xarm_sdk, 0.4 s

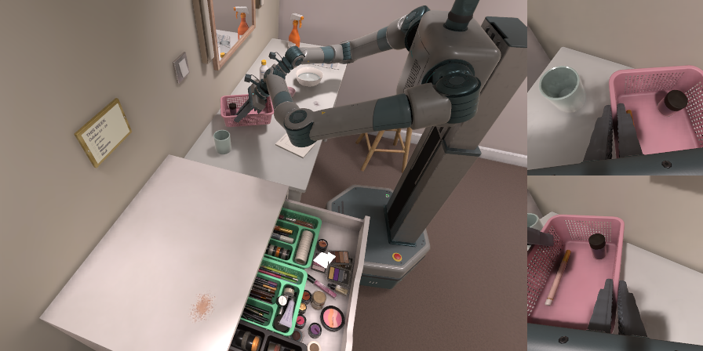R 714 -234 100, 67 27 -69, 25 -96 -13, 9. L 766 -56 98, 62 6 -78, 26 -96 13, 9. Camera 493 1017 949, 9 -66 -75, -99 -14 0
right.set_servo_cartesian([714.3, -234.1, 100.3, -169.3, -45.3, 7.2])
right.set_gripper_position(59)
left.set_servo_cartesian([766.2, -55.9, 98.3, 170.4, -37.3, 20.9])
left.set_gripper_position(57)

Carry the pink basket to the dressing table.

right.set_servo_cartesian([713.8, -232.7, 97.1, -169.1, -45.2, 7.4])
right.set_gripper_position(56)
left.set_servo_cartesian([766.0, -56.0, 96.8, 170.2, -37.4, 21.2])
left.set_gripper_position(51)
